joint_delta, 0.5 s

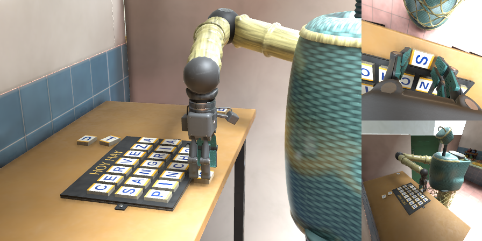R joints 100 6 88 130 97 84 -80, 350 179 30, 0 -1 -100, -40 92 -1, 61. Torso joints 545. Base. Camera -321 1038 508, 62 -72 -31, -76 -65 -3

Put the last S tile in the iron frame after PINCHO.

R489499489501481497503487 B500500500
